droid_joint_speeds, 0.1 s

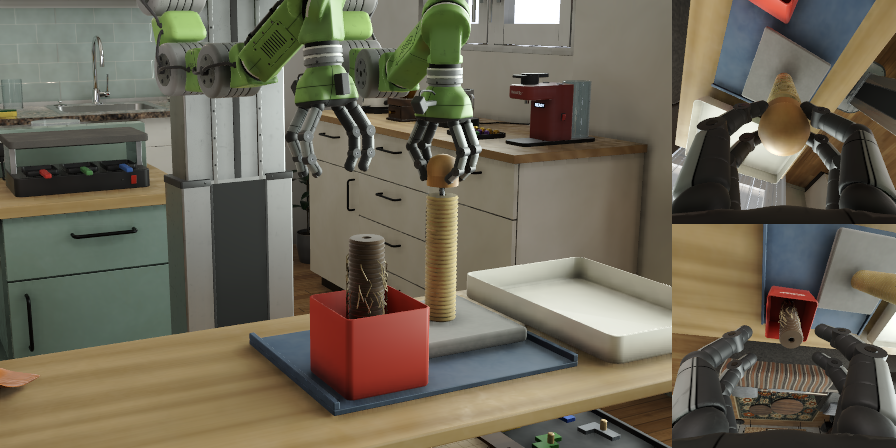R joints -4 22 58 40 123 144 32, 638 -155 336, 15 2 -99, -8 100 0, 69, tips 19 -43 147, 18 43 146, -18 42 146, -18 -43 147. L joints -12 20 55 41 114 155 148, 592 86 296, 0 0 -100, -93 -36 0, 33, tips 19 24 145, 18 -24 145, -18 -25 146, -18 25 146. Torso joints 831. Base. Camera 1865 -860 556, -85 49 -22, 50 87 -1

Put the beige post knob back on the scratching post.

[0.00, 0.00, 0.00, 0.00, 0.00, 0.00, 0.00, 0.45, 0.000, 0.000, 0.000, 0.000, 0.000, 0.000, 0.000, 0.000, 0.000, 0.000, 0.000, 0.000, -0.01, -0.02, -0.10, 0.09, 0.05, -0.06, 0.06, 0.86, 0.000, 0.000, 0.000, 0.000, 0.000, 0.000, 0.000, 0.000, 0.000, 0.000, 0.000, 0.000, 0.000, 0.000, 0.000, 0.00]
